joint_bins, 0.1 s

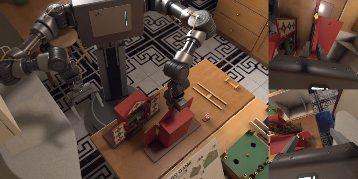R joints 86 45 -76 133 -81 -35 -28, 542 -205 341, 67 24 -71, 34 -94 0, 110. L joints 107 17 -121 81 -66 20 87, 600 189 260, 0 0 -100, 92 38 0, 26. Torso joints 823. Base. Camera 1151 -151 1314, -56 15 -82, 27 96 -1

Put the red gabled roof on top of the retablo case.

128 128 128 128 128 128 128 255 130 128 129 128 127 130 128 59 128 128 128 128
